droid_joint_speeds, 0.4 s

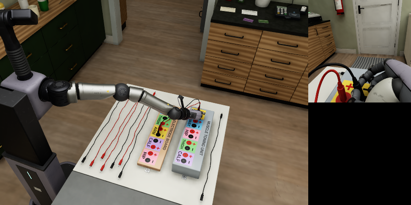R joints 82 53 -38 34 -44 30 146, 437 -757 95, 81 -4 -58, -4 -100 2, 0, tips 16 30 89, 16 47 91, 6 38 53, -8 36 47. Torso joints 778. Base. Camera -641 -885 1185, 67 25 -69, 35 -94 1

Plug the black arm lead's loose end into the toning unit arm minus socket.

[-0.07, 0.02, 0.20, 0.10, 0.62, 0.22, -0.62, 1.00, -0.002, 0.001, 0.003, 0.000, -0.002, -0.003, 0.000, 0.000, 0.000, 0.000, 0.000, 0.000, 0.000, 0.000, 0.000, 0.000]
